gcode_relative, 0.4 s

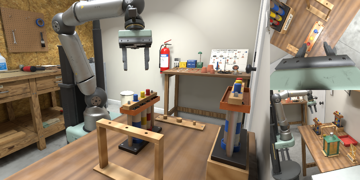R 378 -129 251, 20 -28 -94, -82 -57 0, 60. Camera 691 -622 312, -53 81 -24, 84 54 -2

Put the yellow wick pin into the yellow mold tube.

G91 G1 X-9.5 Y3.9 Z9.5
